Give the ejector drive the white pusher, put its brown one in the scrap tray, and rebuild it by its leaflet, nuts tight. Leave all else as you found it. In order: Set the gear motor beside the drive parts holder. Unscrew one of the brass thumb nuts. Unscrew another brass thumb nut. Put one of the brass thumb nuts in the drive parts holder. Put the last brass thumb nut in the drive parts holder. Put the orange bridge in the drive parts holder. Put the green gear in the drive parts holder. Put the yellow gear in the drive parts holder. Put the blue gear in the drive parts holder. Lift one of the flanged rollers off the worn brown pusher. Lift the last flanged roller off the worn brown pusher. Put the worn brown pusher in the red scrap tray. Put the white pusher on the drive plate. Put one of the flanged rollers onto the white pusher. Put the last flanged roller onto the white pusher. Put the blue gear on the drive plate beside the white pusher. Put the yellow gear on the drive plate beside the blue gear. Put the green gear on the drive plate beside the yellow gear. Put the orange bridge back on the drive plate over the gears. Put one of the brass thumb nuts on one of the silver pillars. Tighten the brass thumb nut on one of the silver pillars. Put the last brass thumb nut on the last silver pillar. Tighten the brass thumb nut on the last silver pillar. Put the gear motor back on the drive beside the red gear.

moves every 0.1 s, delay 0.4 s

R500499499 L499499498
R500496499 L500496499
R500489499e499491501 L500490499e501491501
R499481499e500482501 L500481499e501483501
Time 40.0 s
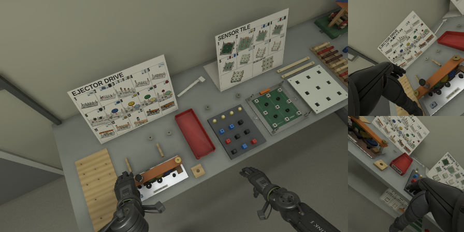C566 R575711270500600500459500591081t513490603i518589604m503590605r489590602l476588586e596613200 L468678262500600500542500409081t513510603i518411604m503410605r489410602l476412586e422637188

R499475498e501476502 L500476498e500476501
R499477498e502477503 L500477498e500477501
R500483498e501484502 L499484498e500484501
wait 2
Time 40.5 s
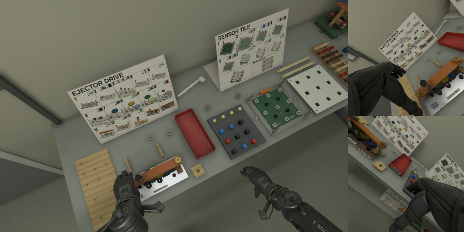C566 R575706270500600500459500591081t513490603i518589604m503590605r489590602l476588586e596608200 L468674263500600500542500409081t513510603i518411604m503410605r489410602l476412586e422632188

hold
hold
hold
B501497500
B502490500
R500500500 B504481500
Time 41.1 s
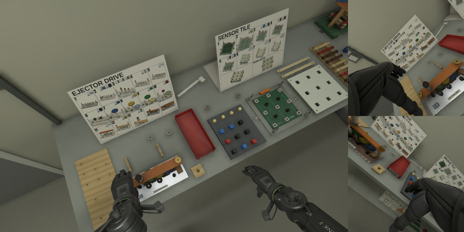C566 R575702270500600500459500591081t513490603i518589604m503590605r489590602l476588586e596604200 L468670262500600500542500409081t513510603i518411604m503410605r489410602l476412586e422628188

B507472500
B509463501
B511456501
B512449501
B513444500
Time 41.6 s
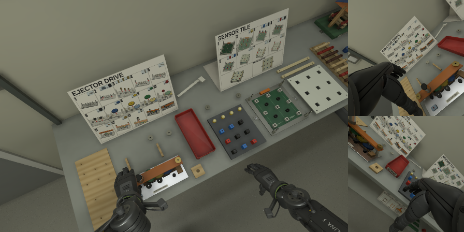C566 R579702273500600500459500591081t513490603i518589604m503590605r489590602l476588586e600604203 L471670265500600500542500409081t513510603i518411604m503410605r489410602l476412586e425628190

B514440501
B515437501
B515435501
B515435501
B515437501
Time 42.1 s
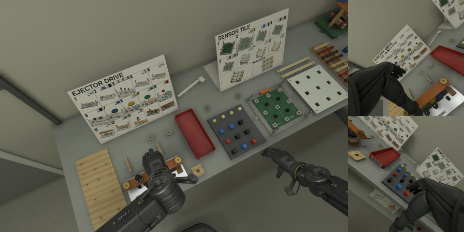C566 R599702290500600500459500591081t513490603i518589604m503590605r489590602l476588586e619604218 L492670281500600500542500409081t513510603i518411604m503410605r489410602l476412586e444628205

B515440501
B513444500
B512449500
B511455501
B509463501
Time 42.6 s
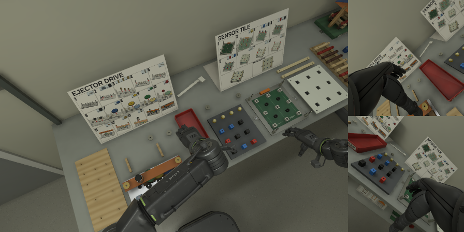C566 R626703311500600499458500591081t513490603i518589604m503590605r489590602l476588586e645604239 L519670303500600500542500409081t513510603i518411604m503410605r489410602l476412586e471628226

B507472500
B504481500
B502490500
hold
hold
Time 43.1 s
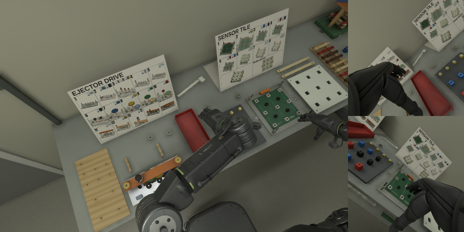C566 R646703327500600499458500591081t513490603i518589604m503590605r489590602l476588586e667604257 L539670319500600500542500409081t513510603i518411604m503410605r489410602l476412586e493628243

hold
hold
hold
L501499499
hold
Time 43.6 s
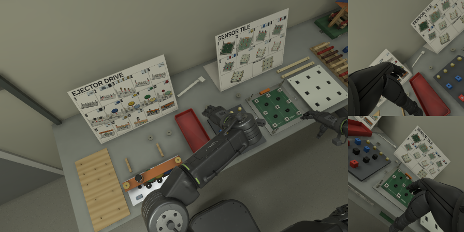C566 R647702328500600500458500591081t513490603i518589604m503590605r489590602l476588586e670604258 L540670319500600500542500409081t513510603i518411604m503410605r489410602l476412586e495628245

hold
hold
hold
hold
hold
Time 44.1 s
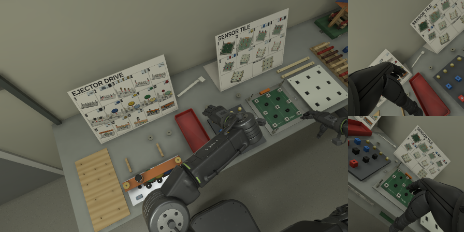C566 R648703328500600500458500591081t513490603i518589604m503590605r489590602l476588586e670604259 L540670320500600500542500409081t513510603i518411604m503410605r489410602l476412586e495628245

Li501500500r500509501l500502501
Lm501500500r500536496l502520506
Li502500500m502500500r502554473l505545497
Lr502545457l506552473
Lr502521461l504534460
hold
Ll500500488
Lr500500498l501500497
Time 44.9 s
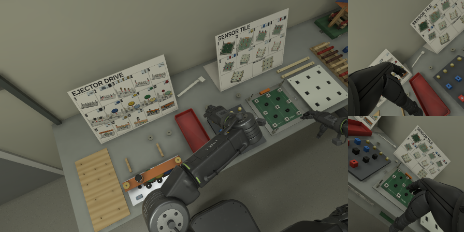C566 R648703328500600500458500591081t513490603i518589604m503590605r489590602l476588586e670604259 L540670320500600500542500409081t513510603i519411604m505410605r490457588l479445589e495628245

Rm500499500 Lr500500498l500500498
Ri498500500m500484499r500491501l500498501
Ri496500500m500463488r500464495l502480506
Ri496500500m501453468r502446473l505455497 Lr500500499
Ri497500500m502464463r502456456l506448473 Lr500499499
Rm502484473l504466460
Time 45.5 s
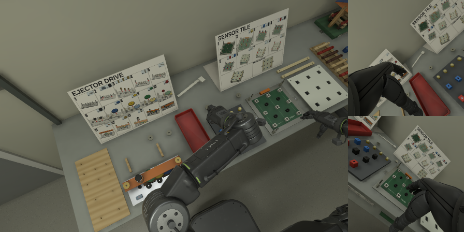C566 R648703328500600500458500591081t513490603i518589604m503589605r489590602l476588586e670604259 L540670320500600500542500409081t513511603i520411604m505410605r491467558l482468552e495628245

Rm501496488
Rm500498494l500500488
Rm500499496r500500498l501500498
R500499499m500500497r500500498l500500498
R502498501501502502500
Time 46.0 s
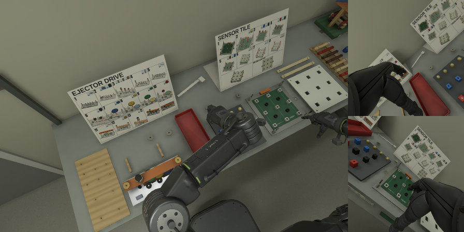C566 R648703328500600500458500591061t513490603i513589604m505538569r491533564l482532565e670604259 L540670320500600500542500409081t513511603i520411604m505410605r491466556l482468551e495628245

R506497503503505504500r500500498l500500499
R511496506505508508500l500501499
R515496509507512511500
R518498512508515514500r500501499
R518502514508517517500
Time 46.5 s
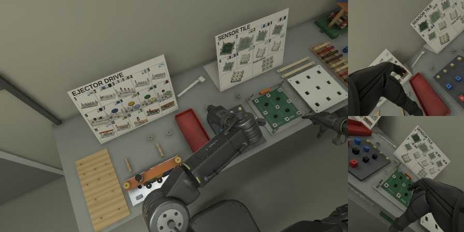C566 R648702329499600500459500591061t513489603i513589604m505537563r491533558l482532551e671605258 L540670320500600500542500409081t513511603i520411604m505410605r491466556l482468551e495628245

R514508515506518520500
R506516516504517523500e550564491
R492523517501515524500e547575498
R475528517498511525500e539584509
R454529518495506525500e528586520
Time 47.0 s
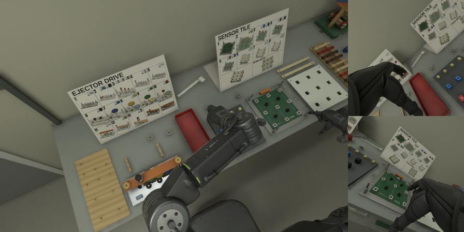C566 R653702333485598510475486596061t513489603i513589604m505537562r491534556l482533550e684613253 L540670320500600500542500409081t513511603i520411604m505410605r491466556l482468551e495628245

R433526518492500523500e514584534
R414519517491493521500e499579548
R399509513490487517500e484565558
R391497506491482512500e472550564
R388486498492478507500e462534567
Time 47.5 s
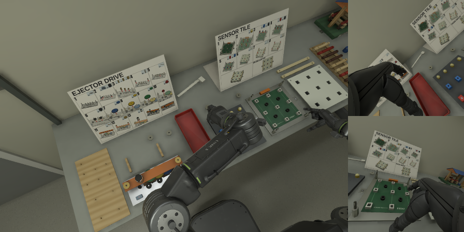C566 R649710341456588517500481598061t513489603i513589604m505537562r491534556l482533550e701642252 L541670320500600500542500409081t513511603i520411604m505410605r491466556l482468551e495628245

R392477490495476502500e455517565
R400471484497474498500e450498561 Le501499500
R412468479500475494500e449484554 Le502500500
R426467477502477492500e451475544
R440468477503479490500e455470535
